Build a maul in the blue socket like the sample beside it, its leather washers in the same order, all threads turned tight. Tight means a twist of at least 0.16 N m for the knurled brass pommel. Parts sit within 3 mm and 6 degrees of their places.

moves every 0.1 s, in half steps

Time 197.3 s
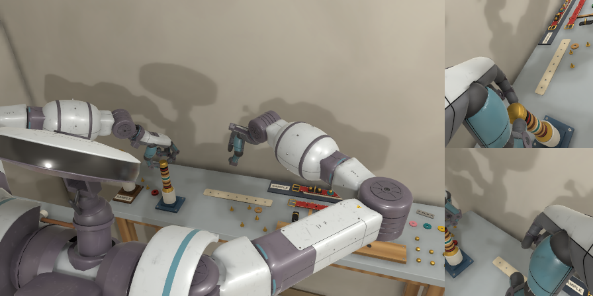C535 R487708543458591498495500600029t524524633i525593635m509554593e576660421 L422722561499600501414500449015t525467633i526418635m509445579e307630493

L499502503497554499500e485590507
L499502503497556499500
L501502502497558499500
L504502502497566499500
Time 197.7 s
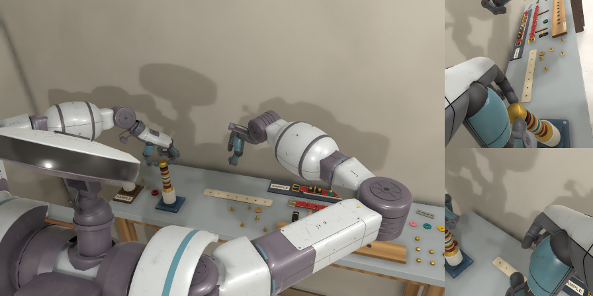C535 R487707543458591498495500600029t524524633i525593635m509554593e577661422 L422722561500600501401500488015t525467633i526418635m509445579e306645495

L503502501497574499500e547540529
L503502501497586499500
L504502500498596501500e585528543
L506502498497602502500
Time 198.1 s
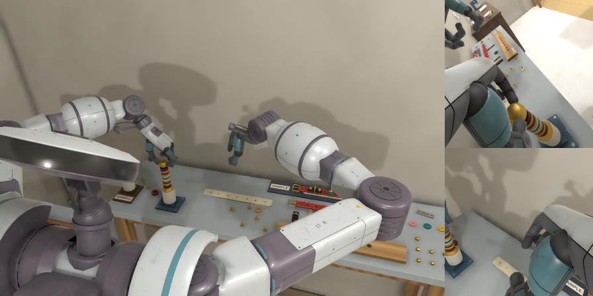C535 R487708543458591498495500600029t524524633i525593635m509554593e576660421 L422722561501600502414500550015t525467633i526418635m509445579e318653502

L504502500497604502500e612512544
L503500498498604504500
L503500498498604504500e613486532
L503500498498590504500
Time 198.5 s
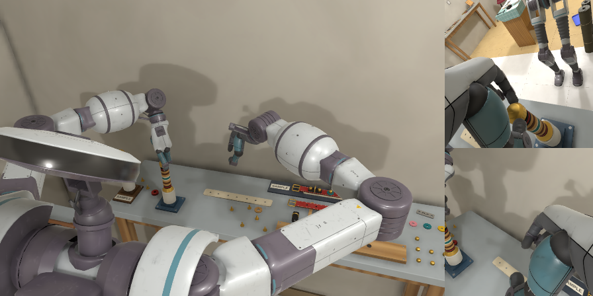C535 R487708543458591498495500600029t524524633i525593635m509554593e577661422 L423722560502600500471500596015t525467633i526418635m509445579e339654510

L502500499499570506500e574484514
L501500497500544504500
hold
L497500499499504503500t499495498i502508497m500499499
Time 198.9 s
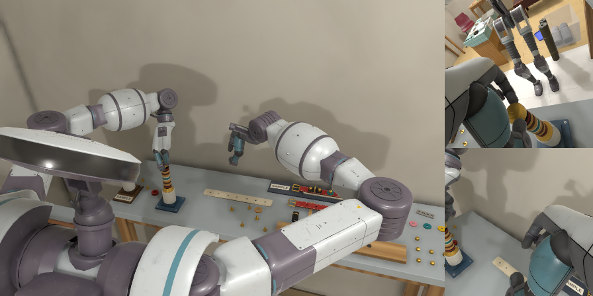C535 R487708543458591498495500600029t524524633i525593635m509554593e577660421 L423722560501600500497500600015t525467633i526418635m509445579e348652512

L498500501t498498499i501506499
Lt498499499i501505498
Lm500500501
Lt500499499i501503499
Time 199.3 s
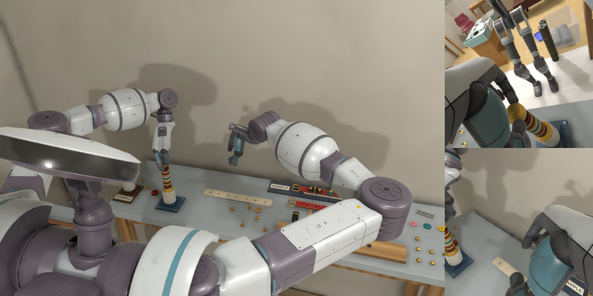C535 R487708543458591498495500600029t524524633i525593635m509554592e576661422 L423722560500600500497500600016t524468633i526418635m509444579e349652512

L500498500t501500500i501500500m500501500
Li500499500m500500499
Lt500501500
L500500500500486500500t500501500i500499500
L501500502500466500500t500502500i500499500
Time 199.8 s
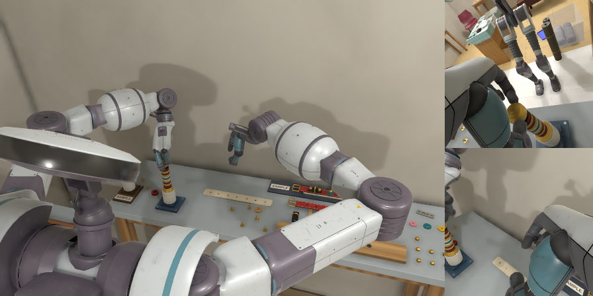C535 R488708543458591498495500600029t524524633i525593635m509554593e577661421 L423722560500600500490500599019t525469634i526416636m509444578e348652512

L499500503500440500500t500505500i499496499e450502489
L498500501500416500500
L497500502502400499500t500501500m500500502e399498472
L496502500501396497500i500499500m500501507
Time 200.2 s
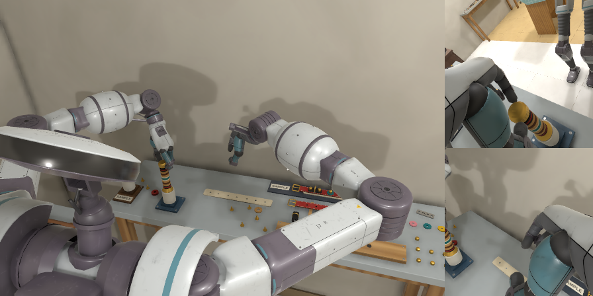C535 R487708543458591498495500600029t524524633i525593635m509554593e576660421 L423722561498600500434499575024t525473634i525412635m509444579e334652509

L497498502501394497500m500502509e389486460
L497500499501394497500m500502509
L497500499502402496500m500500507e407472455
L497498499502414496500m500500505
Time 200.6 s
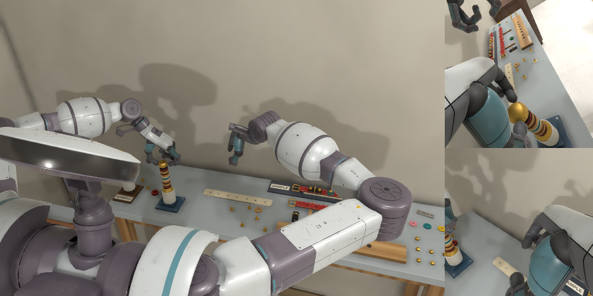C535 R487707543458591498495500600029t524524633i525593635m509554593e577661421 L422722561498600500401499512022t525472634i525412635m509446590e314648500

L497496499502422496500
L499502498501430497500e462458474
L499500498503440498500
L499498498502444499500
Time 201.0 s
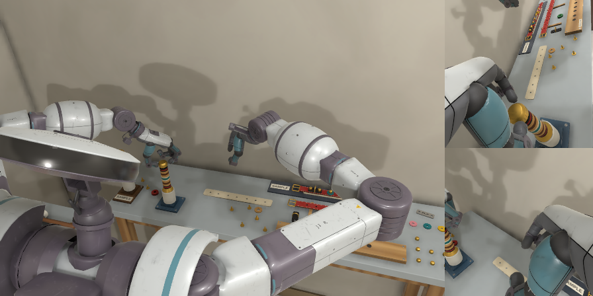C535 R487708543458591498495500600029t524524633i525593635m509554593e576660421 L422722561500600500407499464022t525472634i525412635m509446592e306639495

L499500498502446499500
L499500498502446499500e496478493
L499500498501448502500m499500501e493508497
L497502499501448502500e490534499
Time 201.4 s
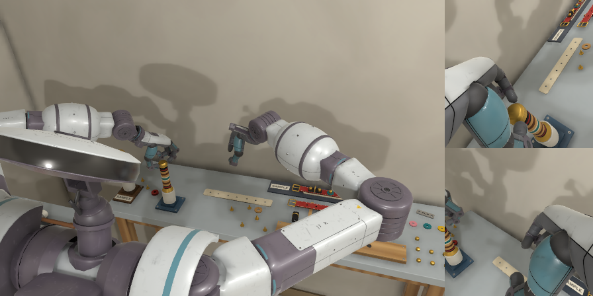C535 R487708543458591498495500600029t524524633i525593635m509554593e577661421 L422722561500600499427499431022t525472634i525412635m508446593e305635493

L498500501501444502500e492550503
L499502498501432502500e501568509
L499500498503422501500e518562517
L500498500503410501500
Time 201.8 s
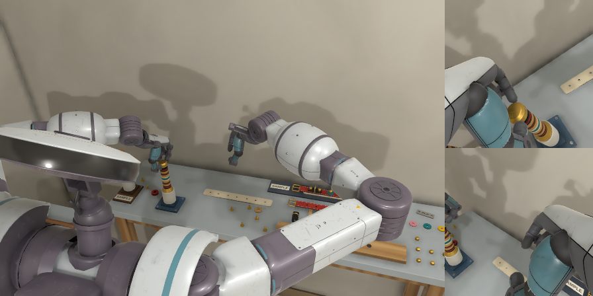C535 R487708543458591498495500600029t524524633i525593635m509554593e577661422 L421722561501600499471500404022t525472634i525412635m508446593e305647494

L502498499501402502500
L502500496500398504500e587498546
L502502496500396504500e602490548
L502500499500394504500e607488545
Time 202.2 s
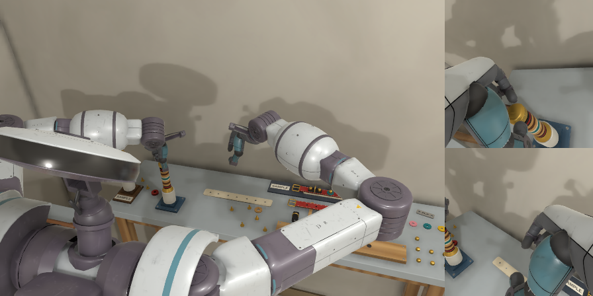C535 R487708543458591498495500600029t524524633i525593635m509554593e576660422 L421722560502600500543499410022t525472634i525412635m508446593e319648503

L501502497499394506500e610498541
L502502496499396506500e611478536
L502502496499398506500e616442528
L503496498499410506500e601426516
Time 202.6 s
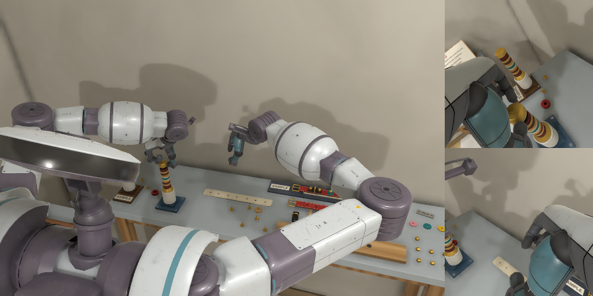C535 R487708543458591498495500600029t524524633i525593635m509554593e577661422 L422723560501600501593499463022t525472634i525412635m508446593e341643510

L503494498498430504500e581436507
L501498497497458502500e549460502
hold
L497500499
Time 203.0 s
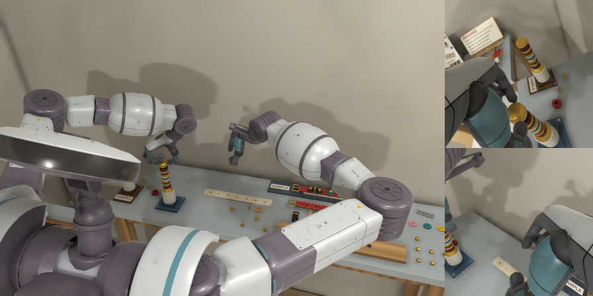C535 R488708543458591498495500600029t524524633i525593635m509554593e576660421 L422722559501600500599499488022t525472634i525412635m508446593e351634511

hold
Lt499499499
Lt499496499i500504500
L502502499500502500500t499495500i500505500
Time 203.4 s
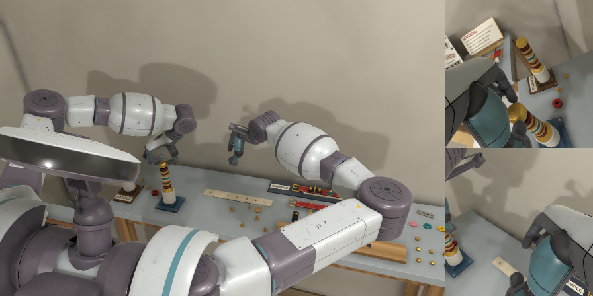C535 R487708543458591498495500600029t524524633i525593635m509554593e576660421 L422722559500600500599500488019t524470633i525414635m508446593e352634511

L502502499500504500500
Li500500501
L500500500500502500500t500501499i500502499m500500499
L500502500500504500500t501498498i501505498m501500497
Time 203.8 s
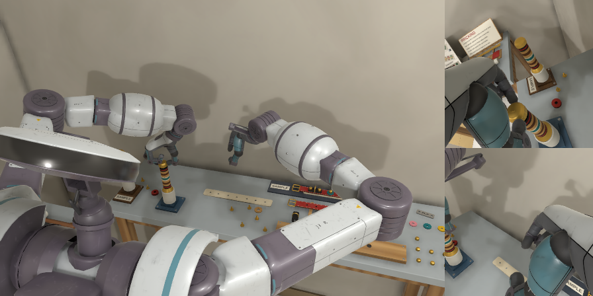C535 R487708543458591498495500600029t524524633i525593635m509554593e576660421 L422722559500600500599500486017t524468633i525416635m508446592e351634511

L500502500500518500500t501495498i501508497m501501496
L498500501500536500500t501494498m500500496
L498500501500562500500t500493498i501508498m500500496e460482490
L496500500500586500500m500500496
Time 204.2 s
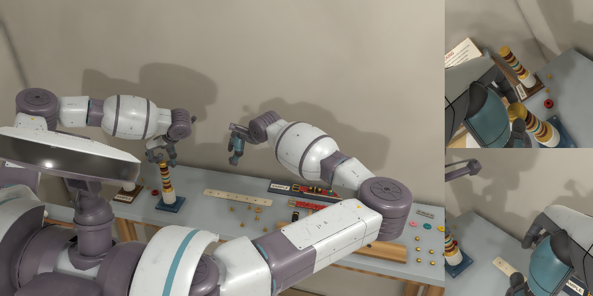C535 R487708543458591498495500600029t524524633i525593635m509554593e576660421 L422722559500600500588500453015t525467632i526417635m509446587e347632510

L497500499499600498500m500500496e420472475
L498500501499604498500m500500496
L499502503501604497500e400494467
L499502503500604496500m500500496e394500461
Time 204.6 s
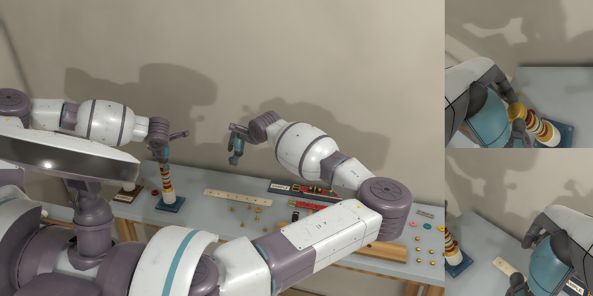C535 R487708543458591498495500600029t524524633i525593635m509554593e576660421 L421722560499600500533500406014t525467632i526417635m509446583e329628504

L498502501498604497500
L499502503498602497500e404512457
L499504503500594496500m500498498e427508464
L499502503500580496500e454494473
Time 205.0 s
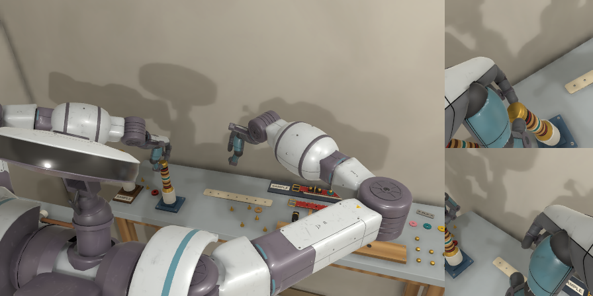C535 R487708543458591498495500600029t524524633i525593635m509554593e576660421 L421722560499600500463500407015t525467633i526417635m509445579e312629496

L501502502498570497500
L502502503498564497500e482492488
L502504503498556497500
L502502503499552498500
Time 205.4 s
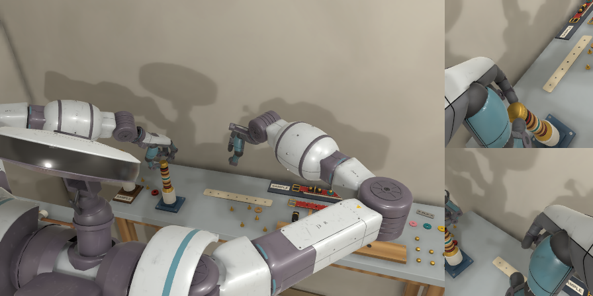C535 R487708543458591498495500600029t524524633i525593635m509554593e576660421 L422722560499600500427499432015t525467633i526417635m509444579e308627493

L502502503499552498500e487542501
L502502503498552497500
L499504503498552497500
L502502503499554498500
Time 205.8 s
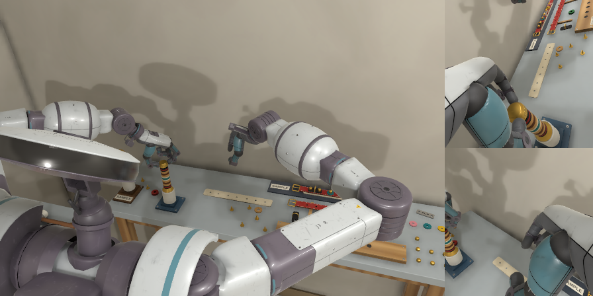C535 R487708543458591498495500600029t524524633i525593635m509554593e576660421 L422722561500600501406500465015t525467633i526417635m509444579e306636494

L504502502497556499500
L506502501497562499500
L503504501497572499500e538544526
L503504501498582501500
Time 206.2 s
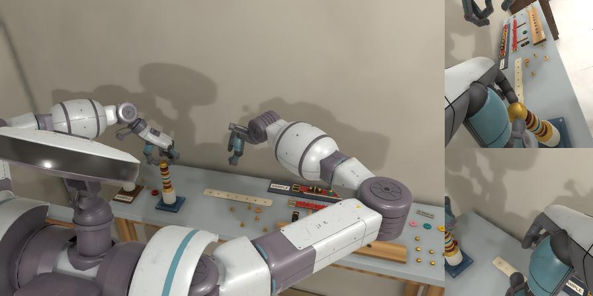C535 R487708543458591498495500600029t524524633i525593635m509554592e576660421 L422722561500600501401500512015t525467633i526417635m509444579e310646498

L506502501498592501500e579532542
L507502500497600502500
L506502498497604502500e609516544
L505502497497604502500
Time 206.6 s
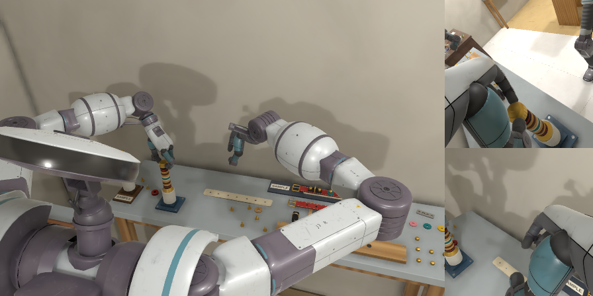C535 R487708543458591498495500600029t524524633i525593635m509554593e576660421 L423722560501600501434500575015t525467633i526417635m509444579e327652506

L503502498497604502500e613502535
L503502498498596504500
L502500499498576504500
L502500499499552506500e557492511
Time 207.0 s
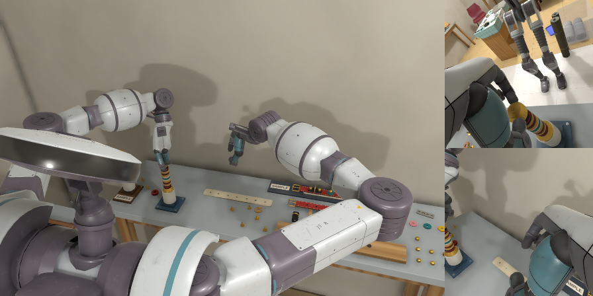C535 R488708543458591498495500600029t524524633i525593635m509554593e577661422 L423723560502600500490500599015t525467633i526417635m509444579e345653512

L500502500500526504500
hold
hold
hold
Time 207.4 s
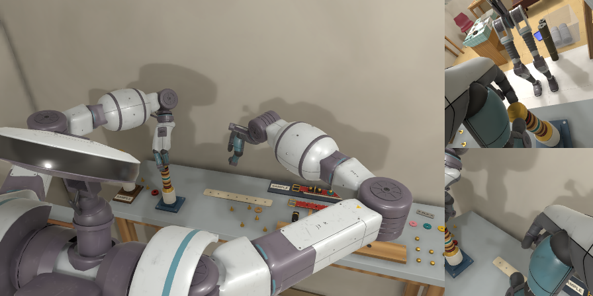C535 R487708543458591498495500600029t524524633i525593635m509554592e576661422 L423723560500600500497500600015t525466633i526417635m509444579e349651512

hold
L503500501t499496499i501505498
L500498500t500499500i500501500
L500498500t500501500i500499500
L500500500500498500500
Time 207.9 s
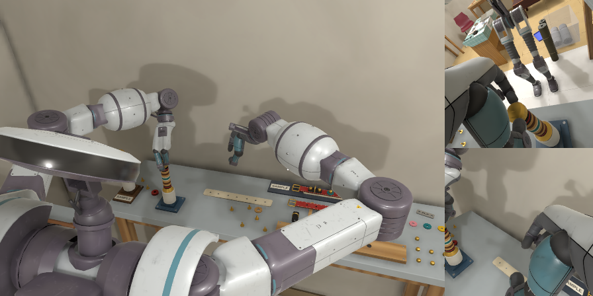C535 R487708543458591498495500600029t524524633i525593635m509554592e577661421 L423722560500600500497500600016t525467633i525416635m509444579e349651512

L501500502500480500500t500501500
L501500502500456500500t500502500i500499500
L498500501500428500500t500504501i499497500e436502486
L498502501500408500500t500504500
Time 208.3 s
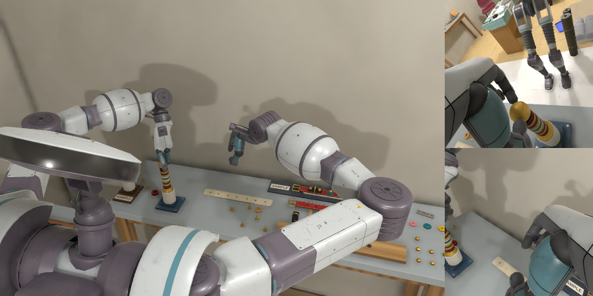C535 R488708543458591498495500600029t524524633i525593635m509554592e577660421 L424722560499600500468499595020t525470633i525414635m509444579e342652511

L497500502501398497500t500503499e395496470
L496502500501394497500t500500499m500501505
L496500500501394497500t500499500m500502509e389484457
L497500499502396496500m500502509
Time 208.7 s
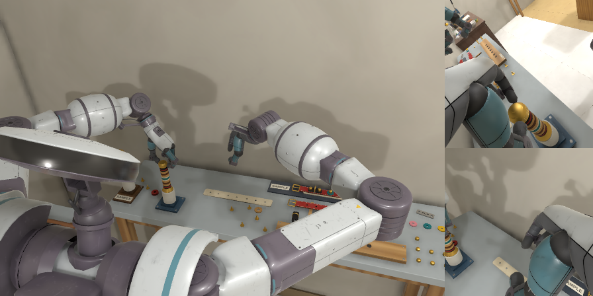C535 R487708543458591498495500600029t524524633i525593635m509554593e576660421 L423723561498600499412498547022t525472633i525412635m509446583e322650504

L498498501502406496500m500500507e415470457
L497498499502416496500m500499504
L499498498502426496500e452456469
L499500498502436496500
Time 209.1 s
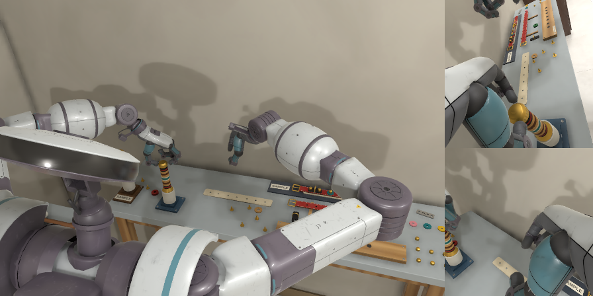C535 R487708543458591498495500600029t524524633i525593635m509554592e576660421 L422722561499600499401499486022t524471633i525412635m509445590e308643496

L499500498502444499500
L499500498502446499500
L499500498502448499500
L499500498500448500500e493484493
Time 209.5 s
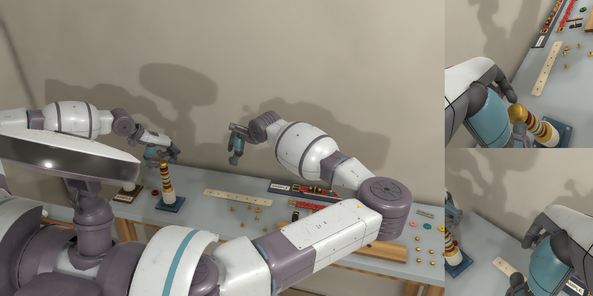C535 R487708543458591498495500600029t524524633i525593635m509554593e577660421 L422722561500600499415500448022t525471633i525412635m509445591e306634493

L501500497501448502500e491512497
L499502498501448502500e487536499
L499502498501444502500m500500501e493554504
L498500501501430502500m500500502e505570511
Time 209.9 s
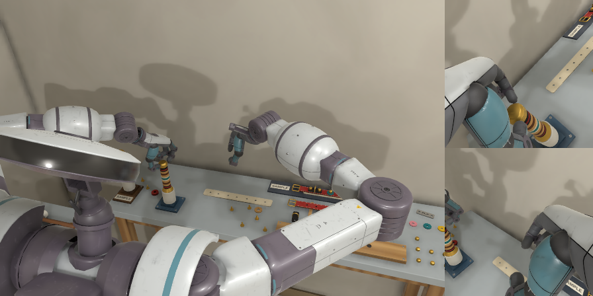C535 R487708543458591498495500600029t524524633i525593635m509554592e577661421 L422722560500600499441499419022t525471633i525412635m509445591e304640493

L500500500503420501500
L500500500504410502500
L501500497502402503500
L502502496500396504500
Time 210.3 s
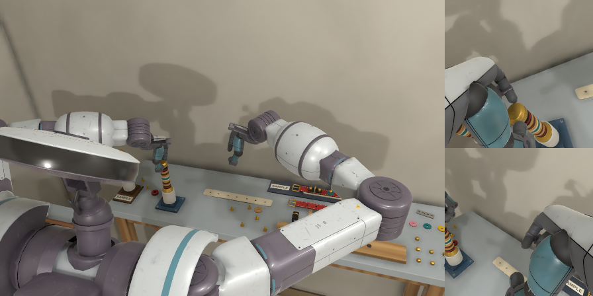C535 R487708543458591498495500600029t524524633i525593635m509554593e576660422 L421722560501600500501500400022t525471633i525412635m509445592e312647499

L502500496500394504500e602492548
L501502497500396504500e609486544
L502498499500396504500e608492538
L502500496499396506500e612470533
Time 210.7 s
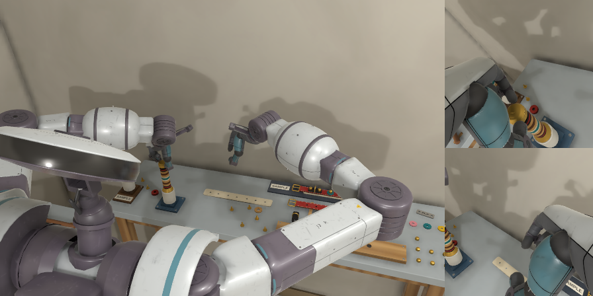C535 R487707543458591498495500600029t524524633i525593635m509554593e576660421 L421722560502600501570499428022t525471633i525412635m509445592e331646507

L501504494496398505500e616438525
L502498499498414504500e597430514
L503492501499436503500e574438505
L501500497498464504500e547468503
